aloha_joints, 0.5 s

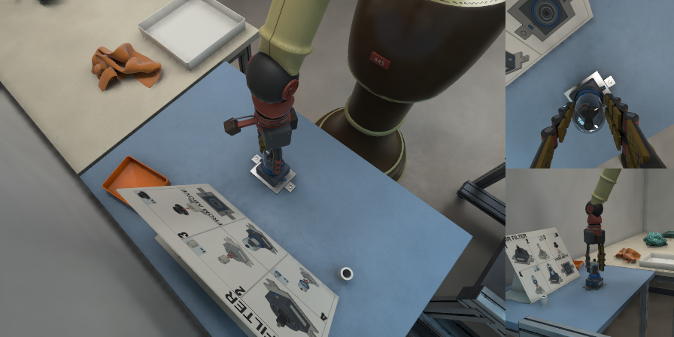R joints 0 35 30 86 0 29 -151, 621 -2 94, 0 0 -100, -49 -87 0, 55. Torso joints 347. Base. Camera 847 224 717, -25 -35 -90, -72 69 -6
[0.004, 0.615, 0.522, 1.501, -0.005, 0.502, -2.634, 0.41, 0.347, 0.000, 0.000, 0.000]

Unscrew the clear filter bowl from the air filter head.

[0.005, 0.615, 0.527, 1.492, 0.004, 0.508, -1.545, 0.41, 0.347, 0.000, 0.000, 0.000]
